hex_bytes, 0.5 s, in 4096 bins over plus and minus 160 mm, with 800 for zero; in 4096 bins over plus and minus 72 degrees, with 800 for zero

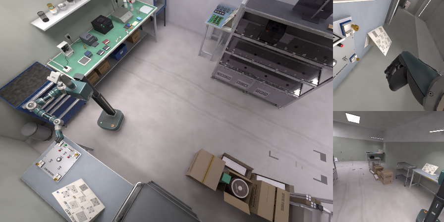R -1162 1466 295, -47 22 -85, 87 1 -48, 0, tips 21 44 81, 17 47 124, 6 44 75, -10 40 67, -22 39 59. Base. Camera 2585, 1 91 42, 100 -1 0

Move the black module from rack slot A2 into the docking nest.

9107727E282880480BFFF800800800800800800800800800800800800800800800800800800
